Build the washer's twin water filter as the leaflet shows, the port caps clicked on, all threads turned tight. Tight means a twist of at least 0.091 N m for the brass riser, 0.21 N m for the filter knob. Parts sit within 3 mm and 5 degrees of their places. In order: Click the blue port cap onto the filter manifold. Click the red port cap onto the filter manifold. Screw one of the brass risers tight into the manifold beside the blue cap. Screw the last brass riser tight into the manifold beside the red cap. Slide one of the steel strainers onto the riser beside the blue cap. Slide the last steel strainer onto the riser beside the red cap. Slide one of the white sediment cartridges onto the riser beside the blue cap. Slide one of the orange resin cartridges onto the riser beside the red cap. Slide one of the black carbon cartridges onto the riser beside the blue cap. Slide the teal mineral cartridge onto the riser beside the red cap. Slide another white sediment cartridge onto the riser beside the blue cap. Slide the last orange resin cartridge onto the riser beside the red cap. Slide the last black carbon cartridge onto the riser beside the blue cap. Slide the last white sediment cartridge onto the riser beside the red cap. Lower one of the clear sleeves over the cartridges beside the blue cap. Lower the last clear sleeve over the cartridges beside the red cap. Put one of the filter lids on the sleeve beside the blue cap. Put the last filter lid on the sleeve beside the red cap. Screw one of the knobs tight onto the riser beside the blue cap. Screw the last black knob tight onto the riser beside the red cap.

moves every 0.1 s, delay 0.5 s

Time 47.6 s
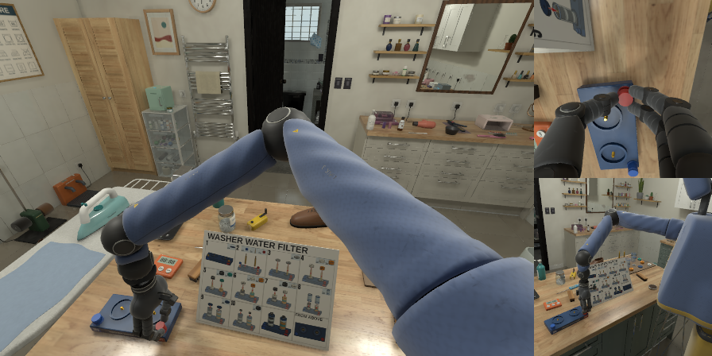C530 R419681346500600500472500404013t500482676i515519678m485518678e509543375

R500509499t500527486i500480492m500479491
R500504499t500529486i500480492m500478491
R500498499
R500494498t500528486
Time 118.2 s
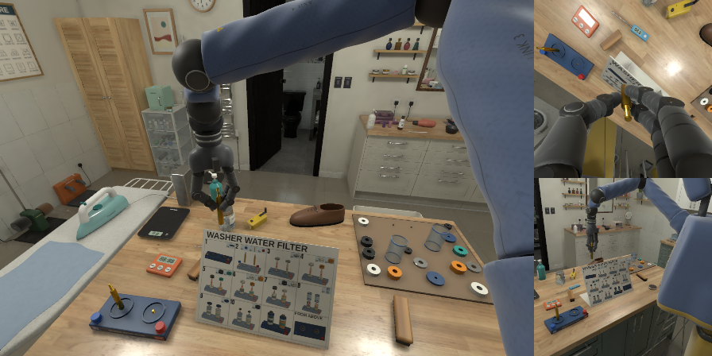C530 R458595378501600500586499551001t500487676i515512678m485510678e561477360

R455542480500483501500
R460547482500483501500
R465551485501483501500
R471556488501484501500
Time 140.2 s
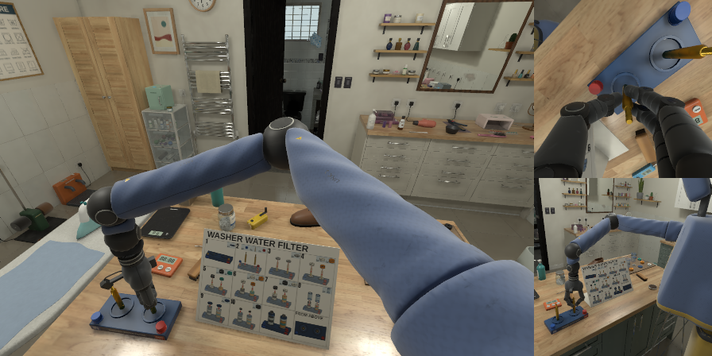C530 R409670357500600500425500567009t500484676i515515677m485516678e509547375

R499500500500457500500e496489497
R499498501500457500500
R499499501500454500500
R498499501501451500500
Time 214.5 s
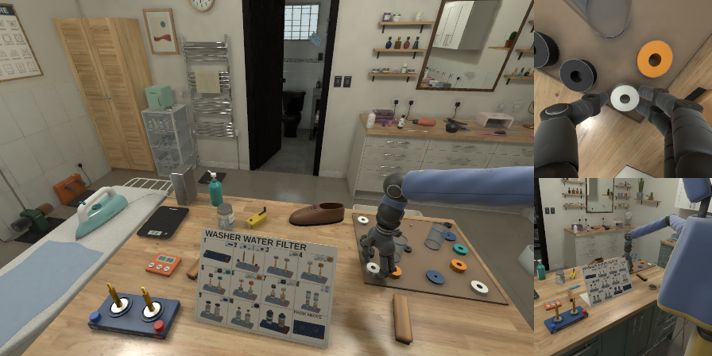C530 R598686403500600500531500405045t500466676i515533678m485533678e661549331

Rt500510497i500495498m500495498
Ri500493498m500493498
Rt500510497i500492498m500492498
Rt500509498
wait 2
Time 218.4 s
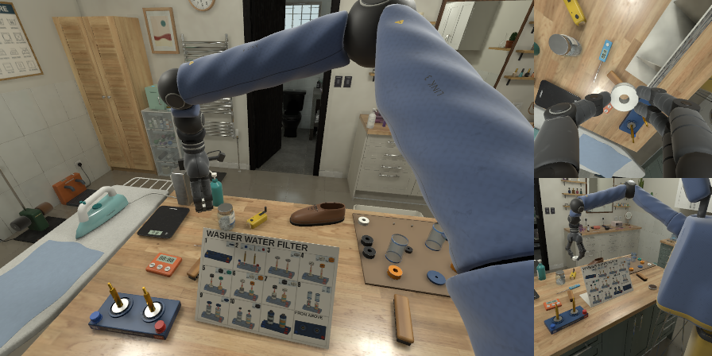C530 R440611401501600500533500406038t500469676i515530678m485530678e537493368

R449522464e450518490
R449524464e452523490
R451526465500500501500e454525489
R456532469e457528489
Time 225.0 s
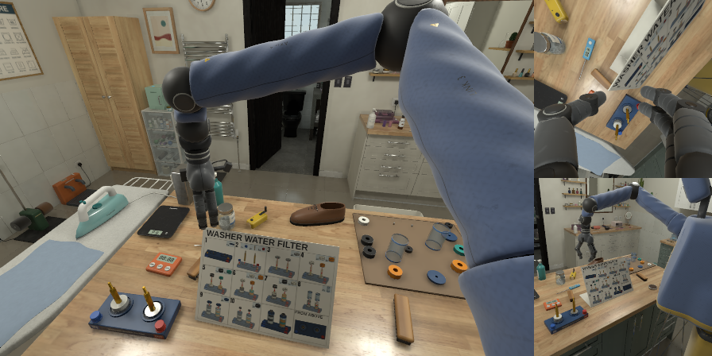C530 R461607387499600500533501406055t500460677i515538678m485538678e569494369

R564503510e549503481
R565508509500501499500e550512482
R565511508e549515482
R564514507e547518482
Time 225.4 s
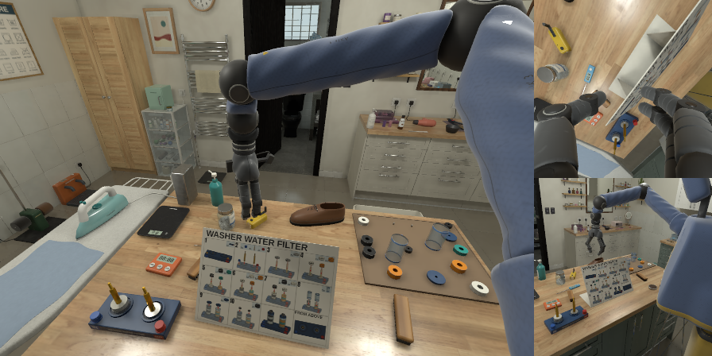C530 R490605394499600500533500405055t500460677i515538678m485538678e594491362

R563518505e546521481
R562521502e544523480
R560524501501501499500e542524479
R558527500e539526479
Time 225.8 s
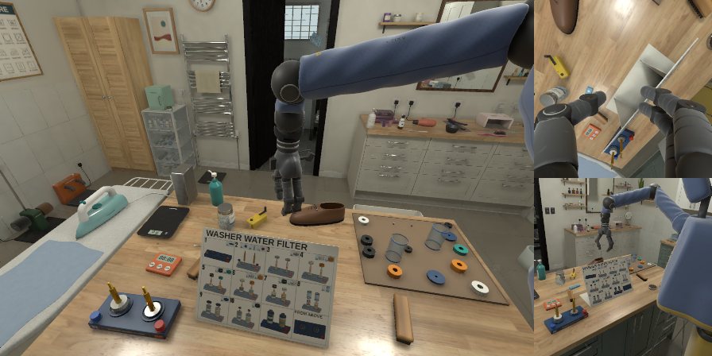C530 R519608399499600500532500405055t500460677i515538678m485538678e617494353

R556530498e537534481
R554532497500501499500
R553535496
R554536495
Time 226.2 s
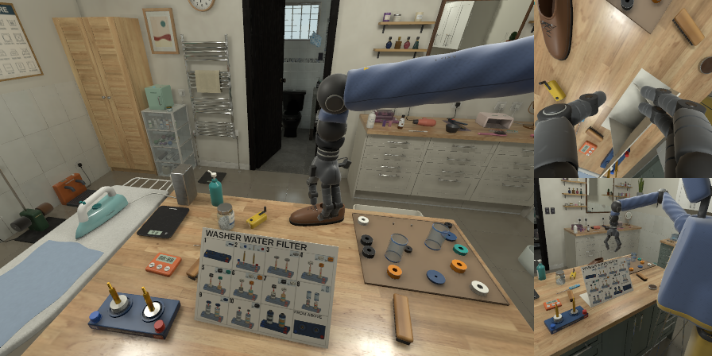C530 R546617402499600500532500405055t500460677i515538678m485538678e637504344

R554536495e528528476
R554537495e525525476
R552538495501501499500
R551540495
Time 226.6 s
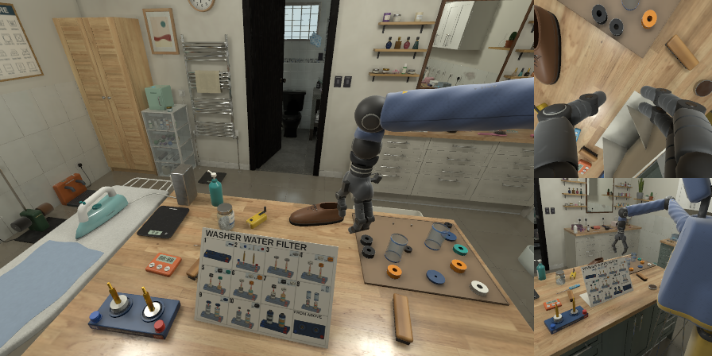C530 R571632402499600499531500405055t500460677i515538678m485538678e653518334

R545543496
R537545496
R524539497
R512530498e502519500
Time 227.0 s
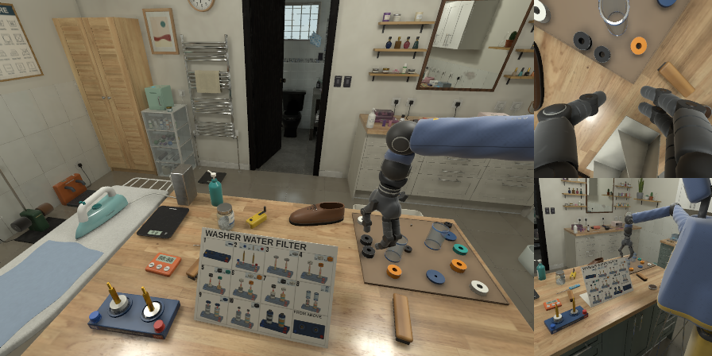C530 R595649401499600499530500405055t500460677i515538678m485538678e665530323

R503516499e501517501
R500505498e501511500
Re501505499
hold
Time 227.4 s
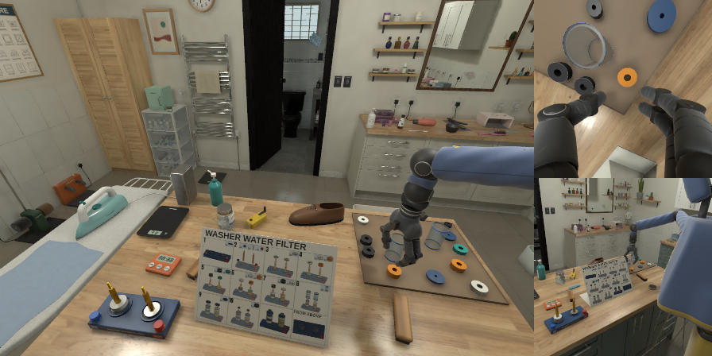C530 R614669399499600499530499405055t500460677i515538678m485538678e670540318

hold
hold
hold
hold
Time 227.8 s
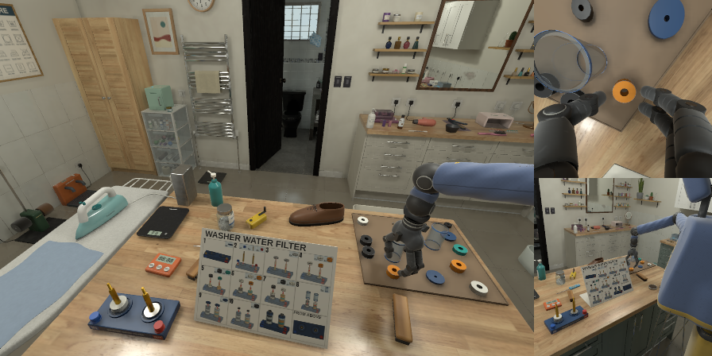C530 R616676399500600500530500405055t500460677i515538678m485538678e671545317

hold
R498498498
hold
R498498499
hold
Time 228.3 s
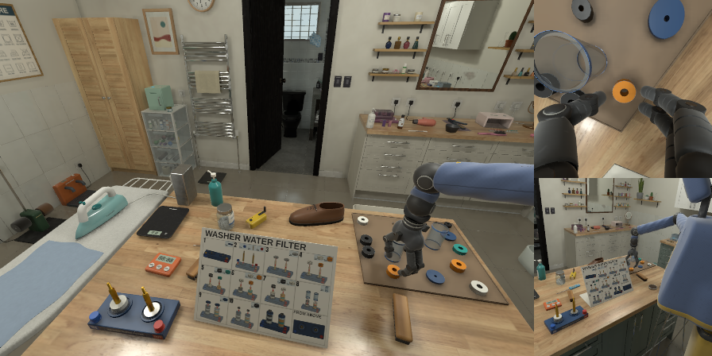C530 R616675399500600500530500405055t500460677i515538678m485538678e671545317

hold
R499505499e499513501
R499513499e500518501
R499517498e499517503
R499516499e498513504
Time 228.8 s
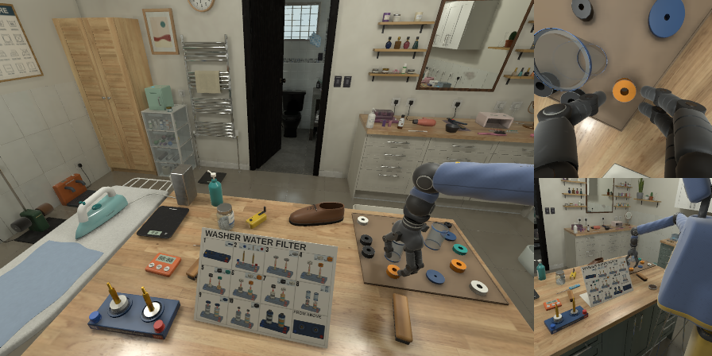C530 R615675399500600500530500405055t500460677i515538678m485538678e671545318

R499514498
R499509499
hold
hold
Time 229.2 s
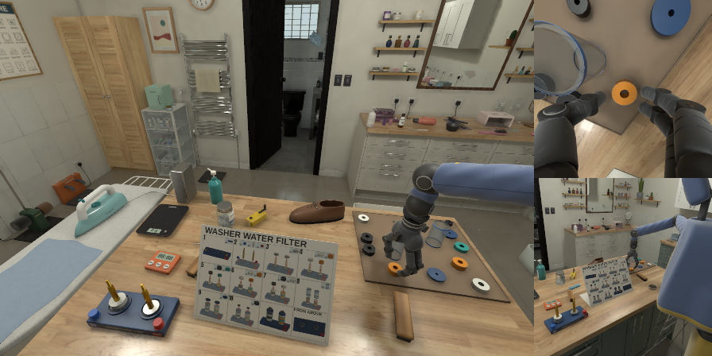C530 R615678399500600500530500405055t500460677i515538678m485538678e671548318

Rt500504500i500496500m500496500
Rt500505500i500495500m500495500
Rt500505500m500495500
Rt500505500i500495500m500495500
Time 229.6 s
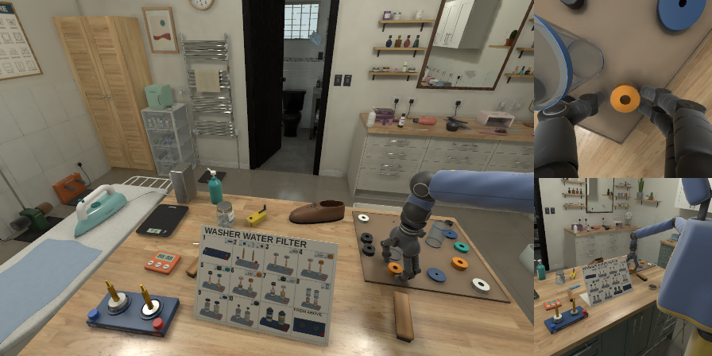C530 R615683399500600500530500405055t500460677i515538678m485538678e670549319

Rt500505500i500495500m500495500
Rt500505500i500495500m500495500
Rt500500499i500501500m500499500
Rt500504499i500498499m500498499
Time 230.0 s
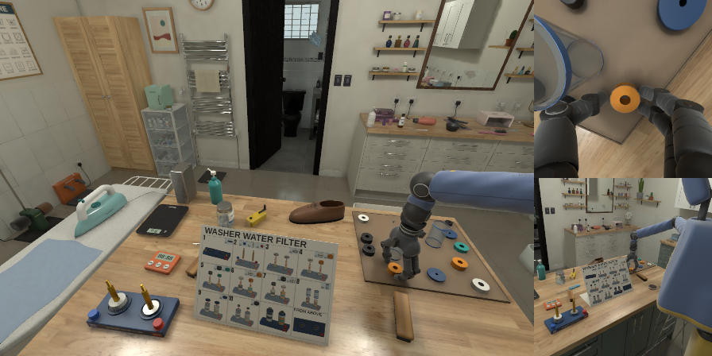C530 R615683399500600500530500405047t500465677i515534678m485534678e670550319

Rt500508498i500495499m500495499
Rt500511497i500492498m500493498
hold
Ri500491498m500492498
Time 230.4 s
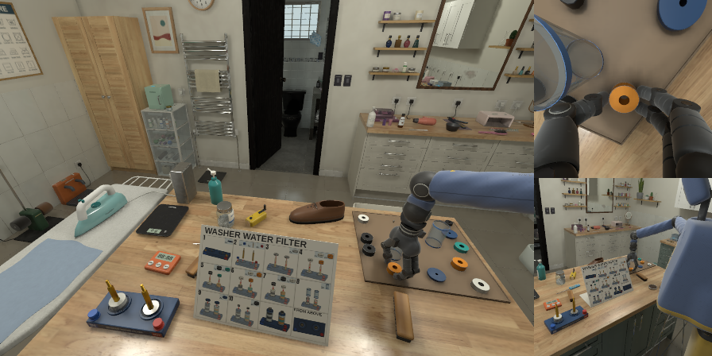C530 R615683399500600500530500405041t500467677i515532678m485531678e670549319

Rt500509498
hold
hold
R499488498
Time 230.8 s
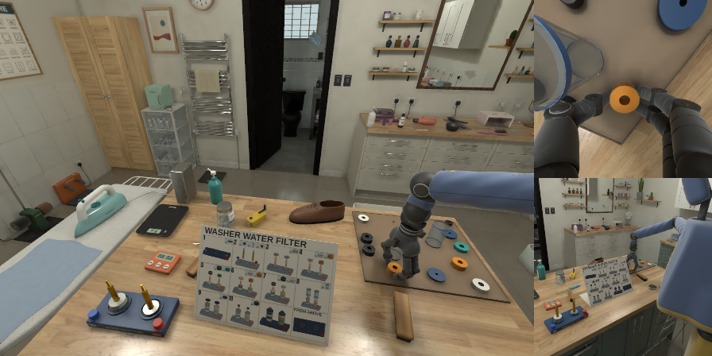C530 R615683399500600500530500405039t500469676i515531678m485530678e670549319

R498475498
R496460498
R493448498
R486440497500501500500e500487498
R480439495499502499500e498483502
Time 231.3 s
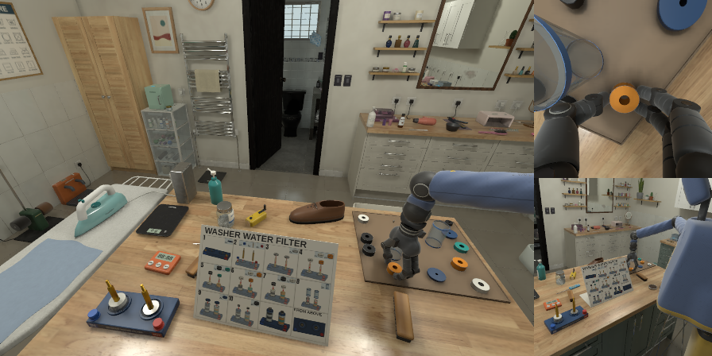C530 R615682399500600500530500405039t500469676i515531678m485530678e671549318

R477450495
R478463496499501500500
R480468496499501500500
R479468495499502500500e493484509
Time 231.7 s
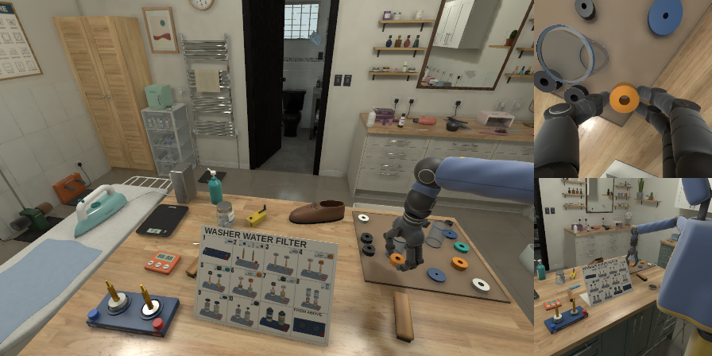C530 R613664399499600501529501404039t500469676i515531678m485530678e673546314

R473467494499502500500e490474511
R468465493500502500500e487468512
R463464492500502500500e484469514
R455462491499503500500e481469518
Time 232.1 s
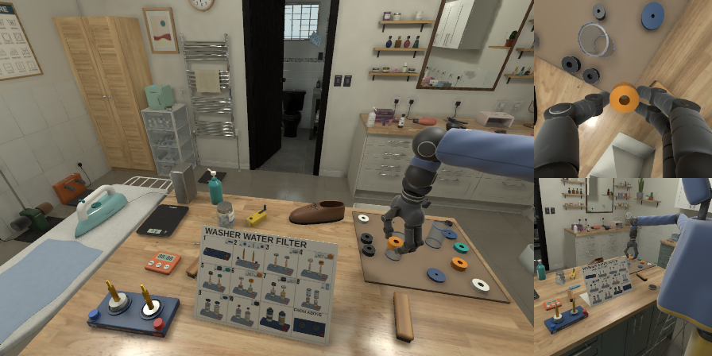C530 R604644397500600501527501404039t500469676i515531678m485530678e672541316

R448462490499503500500e477470522
R443464489499503500500e475471523
R441468489499503501500e471466522
R441472488499503501500e466456519
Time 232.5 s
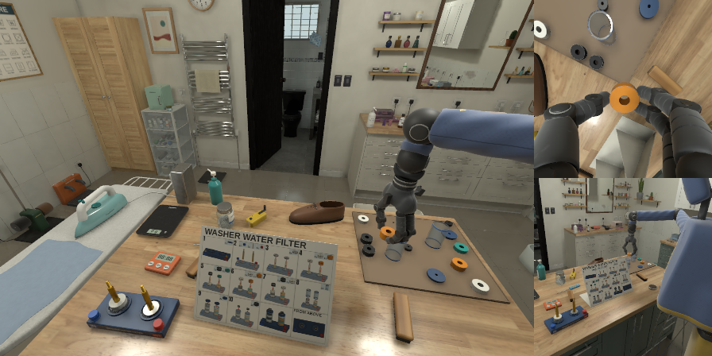C530 R592631395500600501524501403039t500469676i515531678m485530678e666528321

R441473488500503501500e462458519
R439475488500503501500e462469521
R437478488499503501500e461477524
R436480488499503501500e458480525
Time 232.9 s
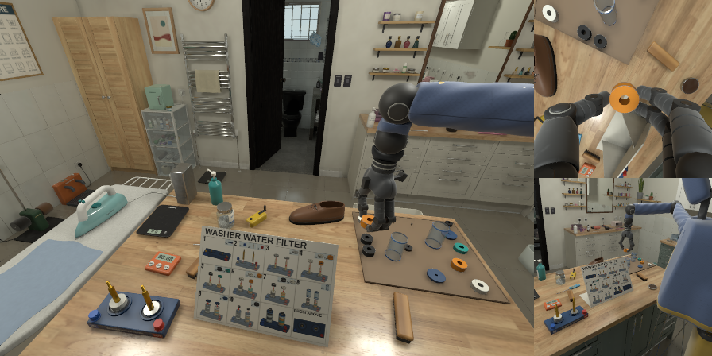C530 R570615391501600500519500402039t500469676i515531678m485530678e654513331

R435483488500504501500e456482524
R433486487500504501500e453484523
R433489487500503501500e451487523
R433492487499503502500e450490522
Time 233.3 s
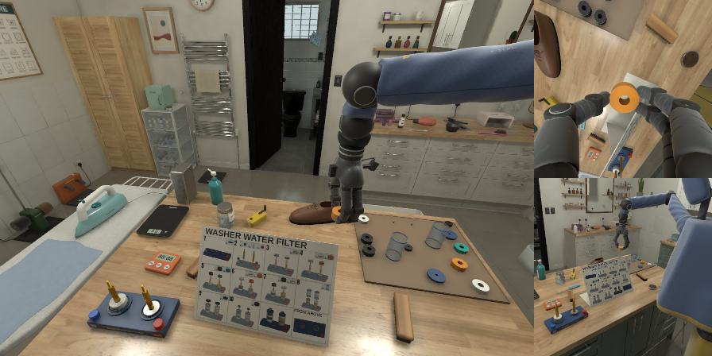C530 R544604386501600500515500401039t500469676i515531678m485530678e636496341

R433496487499504502500e448493522
R433501487500504501500e446497522
R433505487500503501500e444501521
R434510486500503501500e443505520
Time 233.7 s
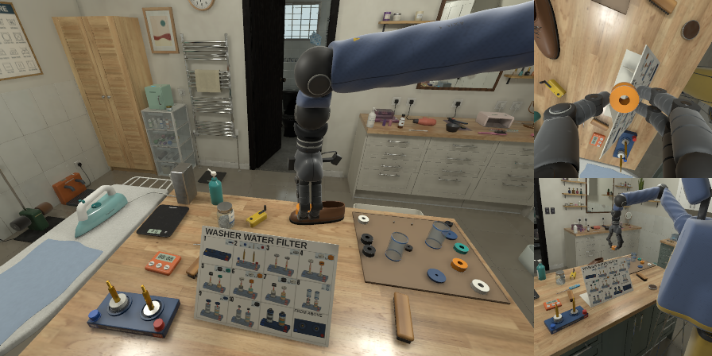C530 R517597380501600501509500400039t500469676i515531678m485530678e613486350

R436515487500503501500e444509519
R437521487500503502500e444514518
R439525488500503502500e444519517
R441529488500503501500e444523515
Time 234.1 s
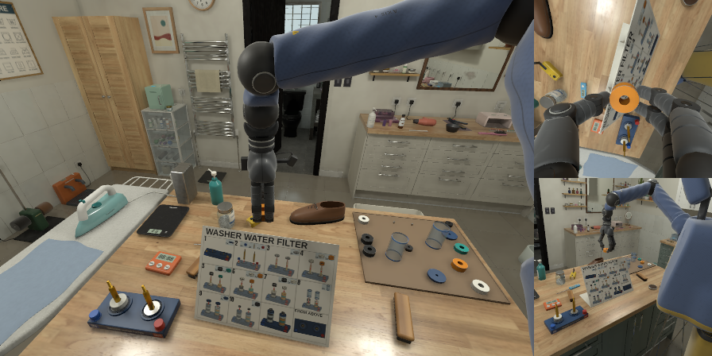C530 R485598374501600500503500400039t500469676i515531678m485530678e587483359

R443533489500503501500e444525513
R443535489500503501500e444528511
R443535488501503502500e445529508
R444536488501503502500e445531505
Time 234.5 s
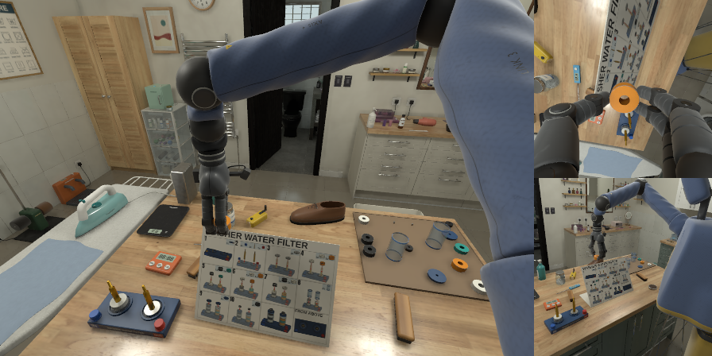C530 R461605370501600500498500400039t500469676i515531678m485530678e560487366

R446536489500503501500e446532503
R448536490500503501500e448532500
R455534491
R470530493501501501500
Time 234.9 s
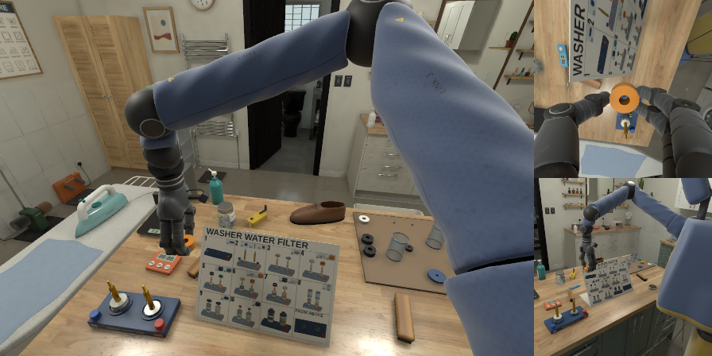C530 R434621364501600500493500400039t500469676i515531678m485530678e534497369

R485523496
R495512499501501502500
R499503499
hold
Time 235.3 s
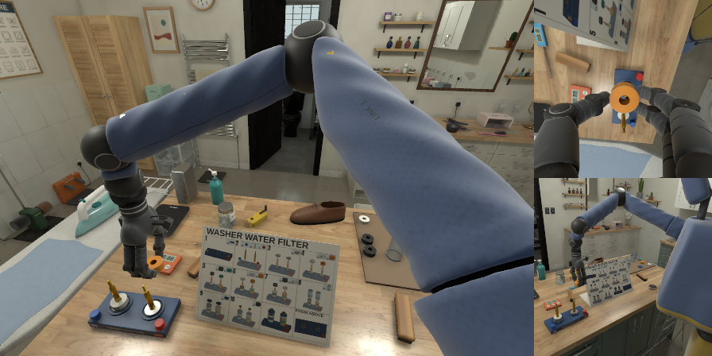C530 R414635361501600499489499401039t500469676i515531678m485530678e511509369

hold
hold
hold
hold
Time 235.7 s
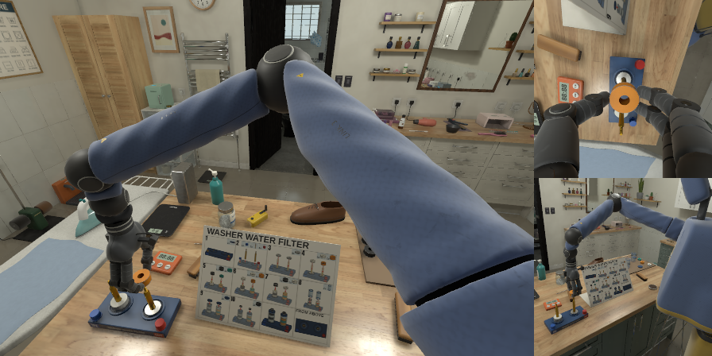C530 R409644360500600500488500401039t500469676i515531678m485530678e508514369

R500500499
hold
hold
hold
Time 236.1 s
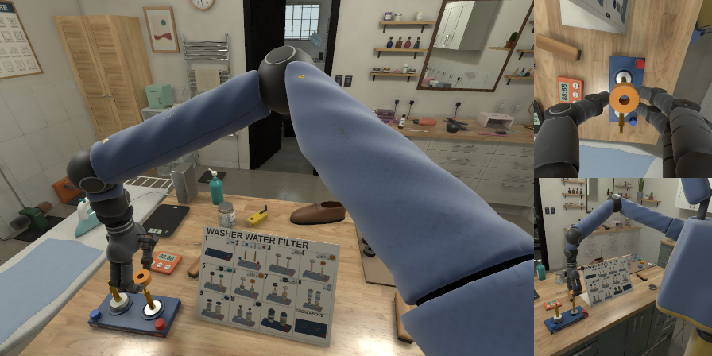C530 R408644360500600500488500401039t500469676i515531678m485530678e508514369

R498508498
R498518498
R499524498
R499526499e493518502
R499527499e493518502
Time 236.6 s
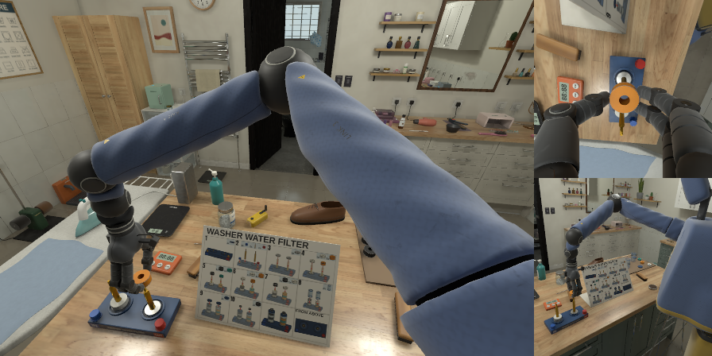C530 R408644360500600500488500401039t500469676i515531678m485530678e508514369

R499526498500500500500e493519502
R500528498
R500529499
R500527499
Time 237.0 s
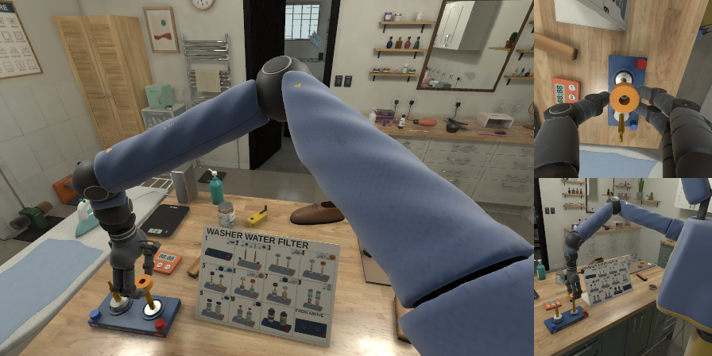C530 R408653359500600500488500401039t500469676i515531678m485530678e505521370

R500523499
R500517498
R500511498
R500506498
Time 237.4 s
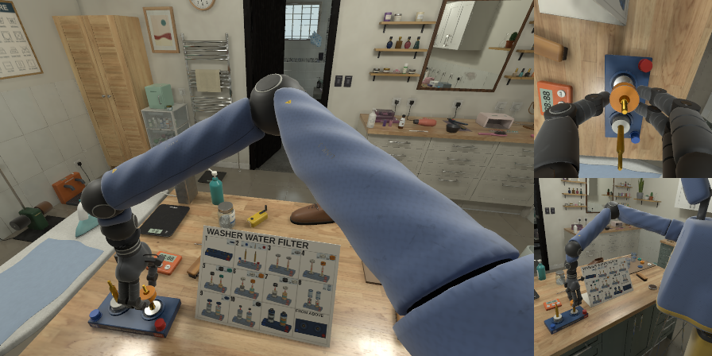C530 R408666359500600500488500401039t500469676i515531678m485530678e503530371

Rt500507499i500494499m500495499
R500499499t500502500i500498500m500498500
Rt500499500i500501500m500501500
Rt500498500i500502500m500502500
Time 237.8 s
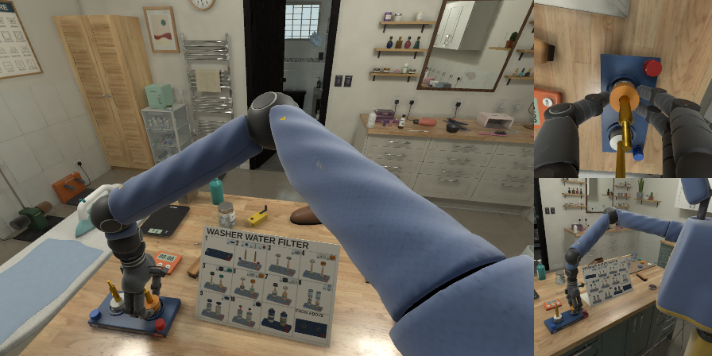C530 R408675359500600500488500401039t500469676i515531678m485530678e502536371

Rt500497500i500503500m500503500
Rt500496500i500504500m500504500
R499498499t500494500i500505500m500507500
Rm500505500
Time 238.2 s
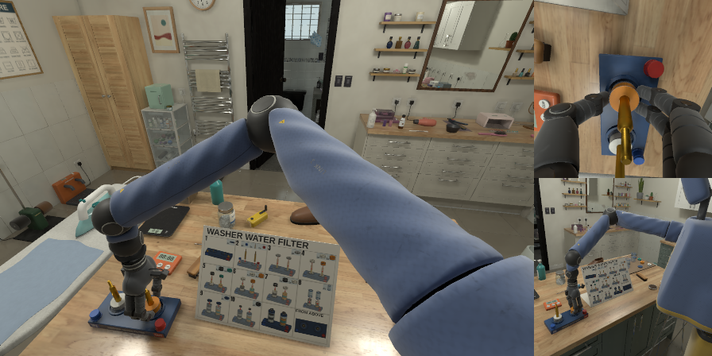C530 R408676359500600500488500401041t500468677i515532678m485530678e502536372

hold
hold
R499487499i500501500
R500472499e502482498
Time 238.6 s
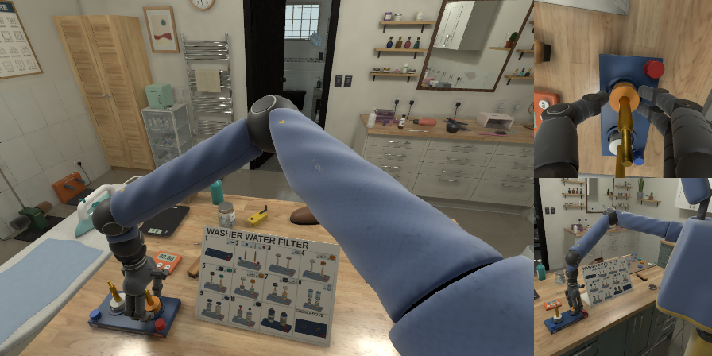C530 R408676359500600500488500401050t500463677i515536678m485535678e502536372

R500455498e506469497
R501443499e509464496
R504436502e515461496
R510435506500501499500e520460496
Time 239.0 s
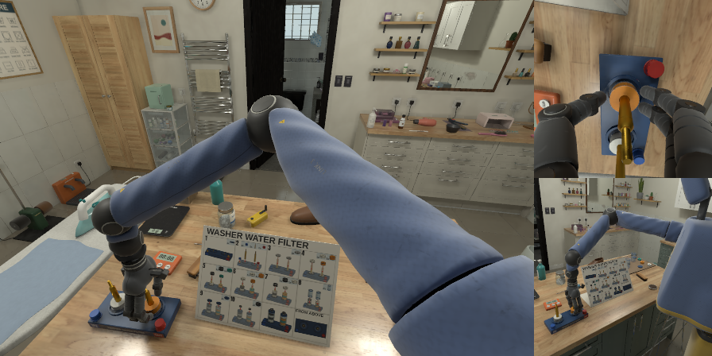C530 R408674359500600500488500401055t500460677i515538678m485538678e502535372

R517436510499503499500e527461497
R525440515499505499500e534464498
R534446520500506499500e541468499
R540452524500507500500e546473500
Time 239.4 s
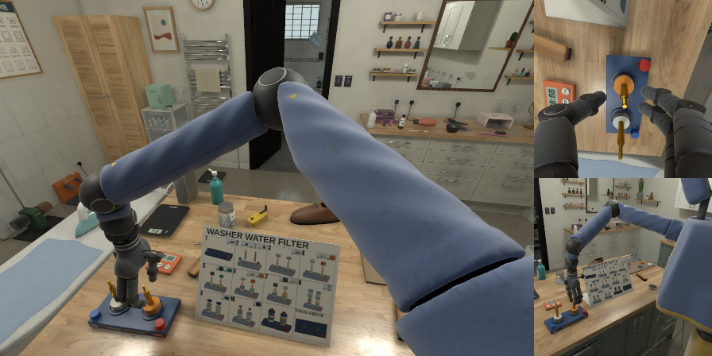C530 R409651360499600500488500401055t500460677i515538678m485538678e507518370

R546459528499507499500e549478500
R550466530499507499500e550484500
R552473530500507499500e550488499
R554477531500507499500e550490498
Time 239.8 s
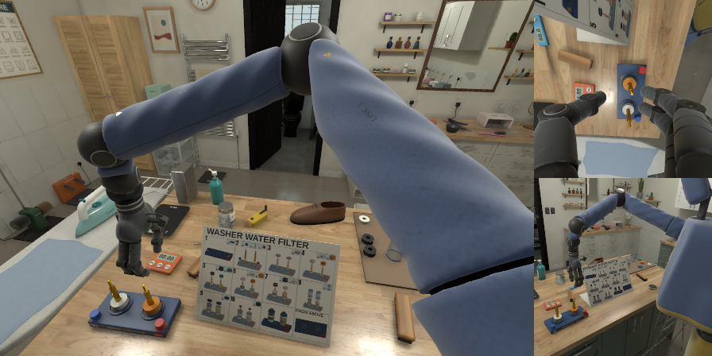C530 R420625367500600500481500402055t500460677i515538678m485538678e523502369

R555482530500507499500e546482491
R557487529500507499500e545480488
R559492526500508499500e547491491
R562496524500508499500e550501494
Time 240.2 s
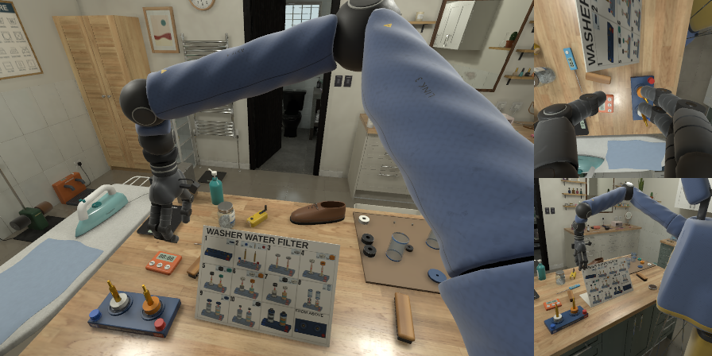C530 R441610380499600500471500404055t500460677i515538678m485538678e546493369

R563500522500508499500e550506494
R563504520500508499500e549509494
R563508518501508499500e548511493
R562509517501508499500e548512491
